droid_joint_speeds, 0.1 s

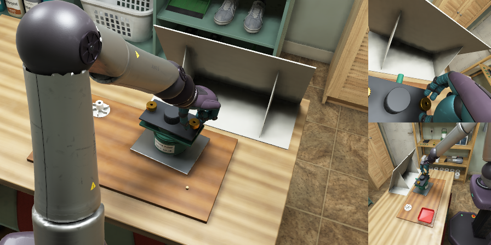R joints -11 22 -25 115 -30 13 55, 524 -119 1029, 0 1 -100, 80 -60 -1, 32, tips 15 23 124, 24 70 125, 6 70 125, -10 40 66, -21 39 59. Torso joints 742. Base. Camera -229 -196 1836, 67 9 -73, 20 -98 6

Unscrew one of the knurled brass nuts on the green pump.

[-0.55, 0.40, -0.41, -0.42, 0.35, 1.05, 1.18, 0.66, 0.000, 0.000, 0.000, 0.000, 0.000, 0.000, 0.000, 0.000, 0.000, 0.000, 0.000, 0.000, 0.000, 0.000, 0.000, 0.000, 0.000, 0.000, 0.00]
